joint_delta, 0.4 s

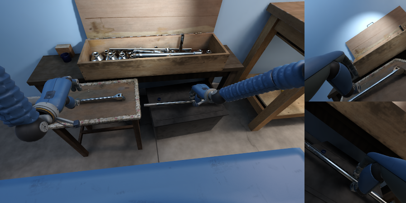R joints 79 39 42 77 -8 27 -51, 756 -402 377, 15 -2 -99, 99 8 15, 10, tips 29 52 199, 37 90 200, 7 87 201, -21 90 192. L joints 115 13 -3 131 -11 88 -6, 634 330 677, 57 1 -82, -82 -1 -57, 35, tips 26 -44 198, 37 -105 200, 7 -105 199, -22 -107 194. Torso joints 82. Camera 98 -10 1240, 62 -6 -78, -10 -99 0

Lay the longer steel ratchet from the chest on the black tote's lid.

R486483498482507507495490t502539485i499480492m501487493r500499499 L501500500501500500500501t500500500i500500500m500500500r500501500
